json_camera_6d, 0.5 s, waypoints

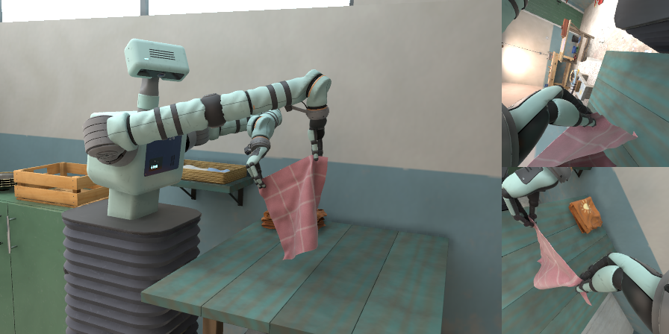R 186 -28 1333, -2 96 -26, 26 26 93, 0, tips 12 36 105, 18 45 106, 3 42 107. L 32 54 1430, 34 94 -6, 51 -12 85, 0, tips 12 -34 106, 17 -43 106, 3 -42 107. Base. Camera 1324, 3 -99 -16
{"right": {"position": [0.186, -0.028, 1.333], "rotation": [-0.965, 0.047, 0.256, 0.259, 0.258, 0.931], "gripper": 0.000, "thumb": [0.012, 0.036, 0.105], "index": [0.018, 0.045, 0.106], "middle": [0.003, 0.042, 0.107]}, "left": {"position": [0.032, 0.054, 1.430], "rotation": [-0.793, 0.320, 0.519, 0.508, -0.124, 0.853], "gripper": 0.000, "thumb": [0.012, -0.034, 0.106], "index": [0.017, -0.043, 0.106], "middle": [0.003, -0.042, 0.107]}, "base": [0.000, 0.000, 0.000]}

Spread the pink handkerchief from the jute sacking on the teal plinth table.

{"right": {"position": [0.186, -0.027, 1.333], "rotation": [-0.965, 0.048, 0.257, 0.260, 0.257, 0.931], "gripper": 0.000, "thumb": [0.014, 0.050, 0.101], "index": [0.017, 0.038, 0.104], "middle": [0.004, 0.036, 0.104]}, "left": {"position": [0.032, 0.054, 1.430], "rotation": [-0.793, 0.320, 0.519, 0.508, -0.124, 0.853], "gripper": 0.000, "thumb": [0.013, -0.048, 0.101], "index": [0.016, -0.033, 0.102], "middle": [0.004, -0.036, 0.104]}, "base": [0.000, 0.000, 0.000]}
